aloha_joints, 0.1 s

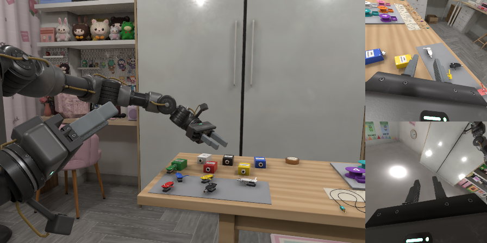R joints 45 34 -73 128 19 -9 14, 459 21 288, 39 84 39, -67 54 -50, 32. L joints 32 78 -41 62 -27 44 -124, 566 653 110, 79 -47 -39, -52 -85 -2, 40. Torso joints 637. Camera 674 -374 348, -23 96 -15, 97 23 0
[0.559, 1.363, -0.714, 1.085, -0.466, 0.763, -2.157, 0.36, 0.780, 0.585, -1.266, 2.242, 0.324, -0.153, 0.238, 0.29, 0.637]

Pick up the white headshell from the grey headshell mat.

[0.816, 1.232, -0.825, 1.043, -0.674, 0.574, -2.104, 0.36, 0.782, 0.535, -1.221, 2.196, 0.316, -0.196, 0.691, 0.29, 0.637]
